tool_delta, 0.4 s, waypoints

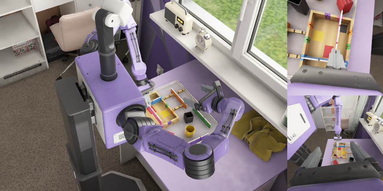R 234 1091 1029, -58 37 73, 75 -11 65, 94. L 42 1459 1302, 25 88 -40, -86 0 -51, 3. Base. Camera 2276, 1 73 68, 100 -1 0

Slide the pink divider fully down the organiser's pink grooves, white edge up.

R500500500 L496500508500501500497 B500500500
